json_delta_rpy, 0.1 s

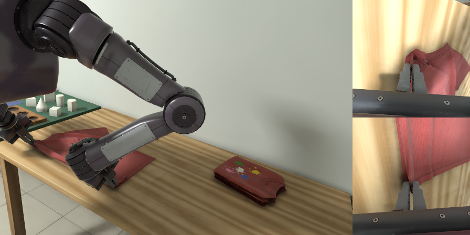R 253 -197 27, 57 0 -82, 82 0 57, 5. L 255 247 26, 57 0 -82, 82 0 57, 4. Base. Camera -310 -693 581, 83 42 -37, 49 -86 12

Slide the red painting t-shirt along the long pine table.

{"right": {"grip": 0.06}, "left": {"position": {"x": -0.4, "y": 0.0, "z": -0.4}, "grip": 0.00}}
